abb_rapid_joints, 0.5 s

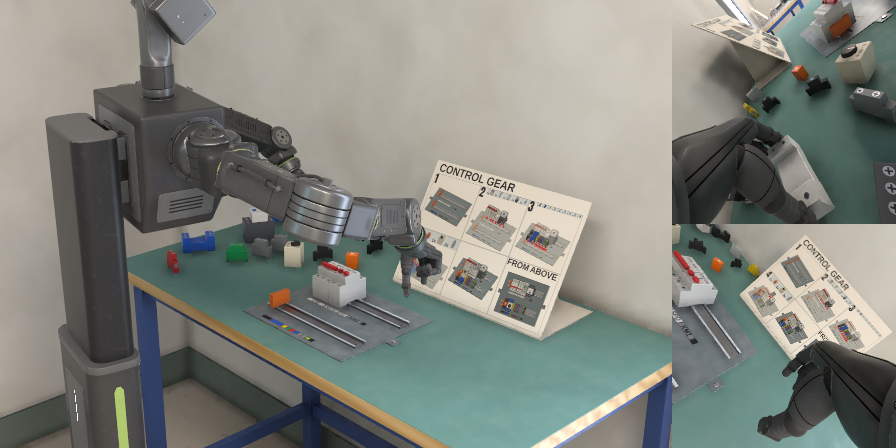R joints 96 89 -117 121 -110 36 -166, 432 -331 151, 0 0 -100, 90 44 0, 37, tips 13 5 104, 13 73 105, 5 36 62, -8 34 55, -17 33 50. L joints 72 52 -101 55 138 -51 -84, 567 362 54, 0 0 -100, -46 89 0, 81, tips 12 8 103, 18 -88 105, 3 -88 105, -11 -84 102, -23 -84 88. Torso joints 827. Base. Camera -639 -1828 973, 48 80 -35, 86 -51 -1
T_ROB_R: MoveAbsJ [95.7,88.8,-116.9,121.5,-110.1,35.5,-166.2], vmax, fine, tool0;
T_ROB_R: g_MoveTo 36.6;
T_ROB_R: Set_thumb [12.8,5.4,104.5];
T_ROB_R: Set_index [13.0,72.6,105.4];
T_ROB_R: Set_middle [5.2,36.5,62.4];
T_ROB_R: Set_ring [-8.0,34.1,55.3];
T_ROB_R: Set_little [-17.5,32.7,49.9];
T_ROB_L: MoveAbsJ [71.8,52.1,-101.0,54.7,137.7,-50.9,-84.4], vmax, fine, tool0;
T_ROB_L: g_MoveTo 80.6;
T_ROB_L: Set_thumb [12.0,8.5,103.3];
T_ROB_L: Set_index [17.9,-87.7,104.7];
T_ROB_L: Set_middle [3.3,-87.7,105.2];
T_ROB_L: Set_ring [-10.9,-84.2,102.0];
T_ROB_L: Set_little [-23.4,-84.3,87.8];
Set_torso [826.7];
Set_base [0.0,0.0,0.0];

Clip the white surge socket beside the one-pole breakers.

T_ROB_R: MoveAbsJ [95.7,88.8,-116.8,121.4,-110.0,35.6,-166.3], vmax, fine, tool0;
T_ROB_R: g_MoveTo 37.0;
T_ROB_R: Set_thumb [12.8,5.7,104.5];
T_ROB_R: Set_index [13.0,72.3,105.4];
T_ROB_R: Set_middle [5.2,36.5,62.5];
T_ROB_R: Set_ring [-8.1,34.1,55.0];
T_ROB_R: Set_little [-18.1,32.7,49.1];
T_ROB_L: MoveAbsJ [100.9,59.6,-123.6,97.5,104.1,-29.3,-18.0], vmax, fine, tool0;
T_ROB_L: g_MoveTo 69.0;
T_ROB_L: Set_thumb [14.0,-14.6,106.4];
T_ROB_L: Set_index [16.9,-73.1,108.2];
T_ROB_L: Set_middle [3.3,-81.8,105.7];
T_ROB_L: Set_ring [-10.7,-84.2,102.2];
T_ROB_L: Set_little [-23.4,-84.5,87.8];
Set_base [0.1,0.0,0.0];
